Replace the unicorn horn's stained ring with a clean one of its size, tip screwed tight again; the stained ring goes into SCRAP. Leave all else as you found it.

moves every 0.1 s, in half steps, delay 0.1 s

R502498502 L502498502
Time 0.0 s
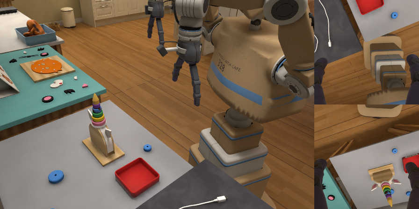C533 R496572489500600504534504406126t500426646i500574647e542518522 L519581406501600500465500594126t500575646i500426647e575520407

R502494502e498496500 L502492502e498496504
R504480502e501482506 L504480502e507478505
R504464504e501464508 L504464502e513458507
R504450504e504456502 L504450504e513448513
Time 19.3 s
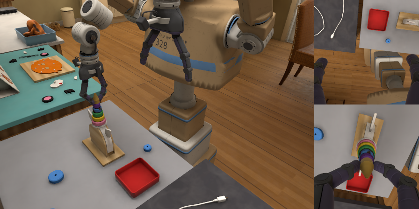C533 R443610435497600498562503578017t500483645i500517646e443521491 L503559394501600500423500564126t500575646i500426647e554495428

R500496504500382500500e502502498
R500496504500386498500e498506498
R500498504500384498500e498506498
R500496502500384500500e502502498
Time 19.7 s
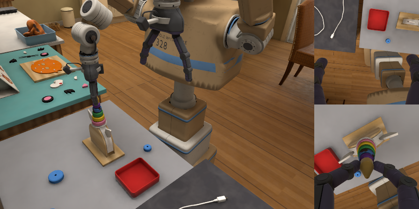C533 R444610435501600497473503596017t500483645i500517646e443521491 L503559394501600501423500564126t500575646i500426647e554495428

R502496502500382500500
R502498502500384500500e502502498
R502496504498386500500e496506498
R500496504500384500500e498506498
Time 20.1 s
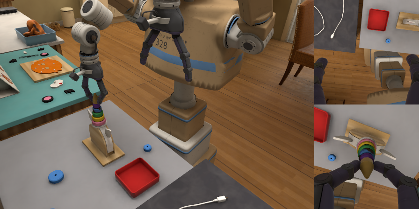C533 R445610436503600498410503544017t500483645i500517646e443520491 L504559394501600500423500564126t500575646i500426647e554494428

R500496504500384500500
R500498502500392500500t500510496i500485494
R502498502500434500500t500503499i500495499
R502496502500480500500t500499500i500501500
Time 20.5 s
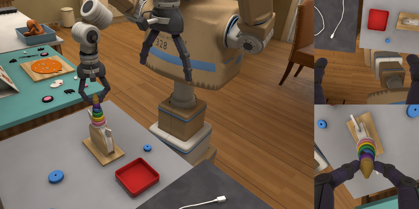C533 R445610437503600501405503468017t500483645i500517646e444519492 L503559394501600500423500564126t500575646i500426647e554495428

R502496504500504498500t500497500i500503500
R500498504500516498500t500495500i500505500
R500498504500552500500t500489500i500510500
R500498502500592502500t500491500
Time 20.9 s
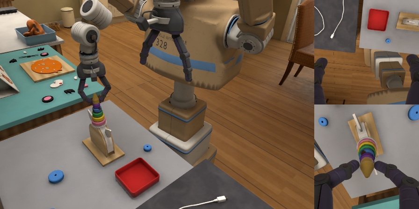C533 R445610437504600500404504474025t500479646i500521646e444519492 L503559394501600500423500564126t500575646i500426647e554495428

R502496502500612502500i500506500
R502498502500614500500 L500500502t500495500i500506500
R500498502500614500500 L498506504498506502500t500488500i500512500
R500498504500614500500 L497512508499512506500t500488500i500512500
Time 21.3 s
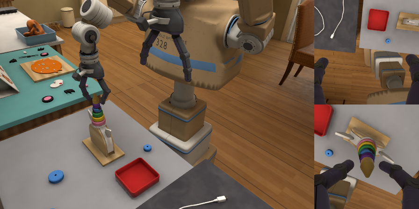C533 R445610436503600498414504550040t500471646i500528647e441522491 L503559394501600500423500564125t500571646i500430647e554495428

R502498504500614502500 L495520511497518510500t500490500i500511500e526508461
R502498502500614502500 L493530511494524515500t500493500i500511500e535516446
R502498502500616500500e499514492 L491536511494530517500t500495500i500511500e540522439
R502498502500616500500e502504496 L491538513494532517500t500495500i500511500e538526440
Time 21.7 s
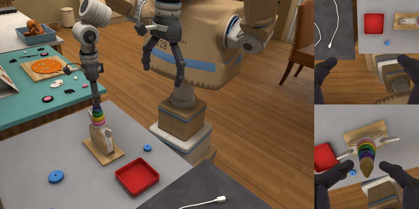C533 R444610435500600496478504597041t500471646i500528647e439527490 L501565395493600498434497575097t500558646i500444647e560496421

R500496504500616500500e506498497 L489538513492532519500t500494500i500511500e534530442
R500498504500616500500e506502495 L487538513492532519500t500493500i500511500e533530448
R500498504500614500500e504504496 L487538513494532519500t500492500i500511500
R500498504500614500500e504502496 L487538513494532519500t500492500i500511500
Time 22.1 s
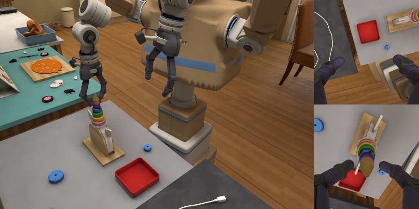C533 R443610435497600498557504582041t500471646i500528647e439527490 L498574397480598496454494588076t500551646i500457647e568501409

R500498504500616500500e504502496 L487540513494532519500t500492500i500505500
R502498504500616500500e504502496 L487538513494532517500t500492500i500505500
R502498504500616500500 L487538513494532517500t500493500
R500498504500614500500e502506496 L487538513494530519500t500500499i500504499
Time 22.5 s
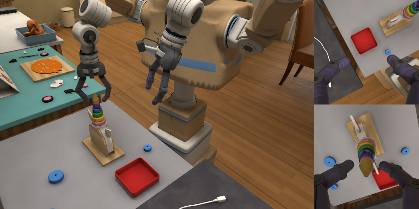C533 R442610436496600501599504514041t500471646i500528647e439526490 L495582399467594497476494597058t500541646i500465647e573506402

R498498504500616500500e506500495 L487538513494530519500t500495499i500511498
R500498504500614500500e506500495 L489536511494528517500t500495500i500501500
R500498504500616500500e504504496 L491530509494526515500t500495500i500498500
R500498504500614500500e504504496 L493524509495520513500t500497500i500495501
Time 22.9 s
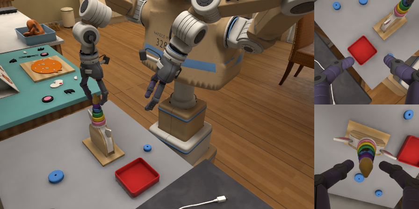C533 R442610437498600503577504436041t500471646i500528647e439527490 L492591401456590501497497600047t500535646i500471646e577513397

R500498504500614500500e504502496 L495516509497514508500
R500498504500616500500e502502498 L497510506499510506500
R500498504500614500500e502504498 L498504504
R500498504500608500500
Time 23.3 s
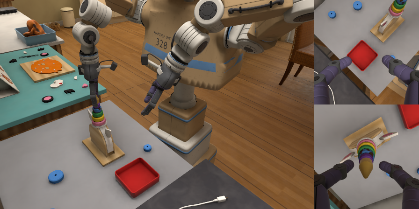C533 R443610438501600504506504400041t500471646i500528647e439527490 L491594402451587504507499600049t500534646i500467647e578516394

R500496504500570500500e500506498
R500498504500528500500
hold
hold
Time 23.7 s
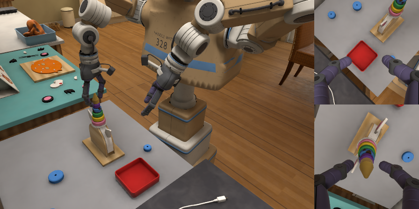C533 R444610438502600504465505407041t500471646i500528647e439527490 L491594402451587504507499600049t500534646i500467647e578517393

R500496504498498500500
hold
L499494506
hold
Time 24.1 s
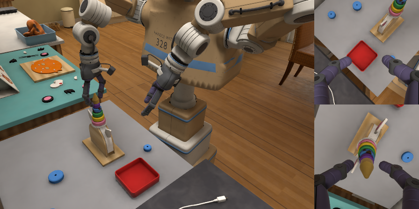C533 R444610438502600503465504406041t500471646i500528647e438527490 L491594402451587504507499600049t500534646i500467647e578517393

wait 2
R498498504t500501500i500497499
Rt500505499i500492498
Rt500504500i500495500
Rt500504501i500497501
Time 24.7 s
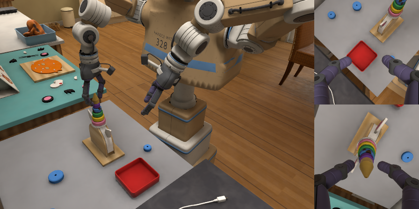C533 R444610438502600503465504406034t500474645i500524645e438527490 L491594402451587504507499600049t500534646i500467647e578517394

Rt500503501i500498501
Rt500504500i500496500
Rt500505500i500495500
Rt500505500i500495500
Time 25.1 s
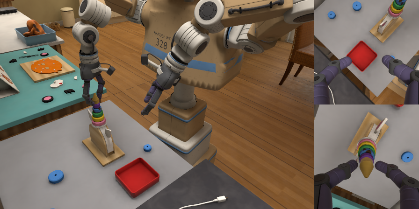C533 R444610438502600503465504406026t500478646i500521646e438527490 L491594402451587504507499600049t500534646i500467647e578517394

Rt500505500i500496500
Rt500502500i500495500
Rt500504498i500493497
Rt500510496i500485494
Rt500514494i500480491
R500498504500492500500
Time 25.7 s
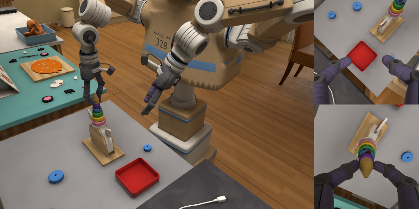C533 R444610438502600503465504406018t500482646i500517646e438527490 L491594402451587504507499600049t500534646i500467647e578517393

R500498504500454500500t500514495
R500498504500412500500
R501498506500390500500
R500498504500384500500e518478502
